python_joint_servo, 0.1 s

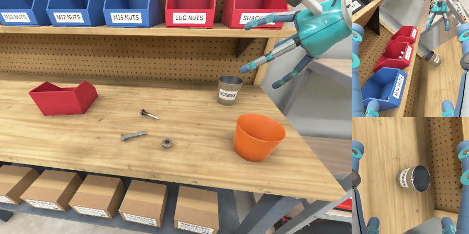R joints 30 18 -13 114 37 -83 74, 525 -124 210, 59 51 -62, 75 -64 18, 126, tips 0 -73 123, 72 0 123, 0 72 123, -72 0 123. L joints 19 41 31 106 -65 87 -130, 415 349 387, 37 -93 -8, -93 -37 -2, 126, tips 0 73 123, 73 0 123, 0 -73 123, -73 0 123. Torso joints 563. Camera 162 14 292, 79 13 -60, 17 -99 0
right.servo_j([0.527, 0.318, -0.225, 1.994, 0.654, -1.443, 1.295])
right.gripper.move(0.126)
right.move_thumb(0.000, -0.073, 0.123)
right.move_index(0.072, 0.000, 0.123)
right.move_middle(0.000, 0.072, 0.123)
right.move_ring(-0.072, 0.000, 0.123)
left.servo_j([0.330, 0.711, 0.550, 1.857, -1.127, 1.514, -2.277])
left.gripper.move(0.126)
left.move_thumb(0.000, 0.073, 0.123)
left.move_index(0.073, 0.000, 0.123)
left.move_middle(0.000, -0.073, 0.123)
left.move_ring(-0.073, 0.000, 0.123)
torso.move(0.563)

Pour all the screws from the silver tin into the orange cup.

right.servo_j([0.606, 0.269, -0.342, 1.884, 0.452, -1.471, 1.366])
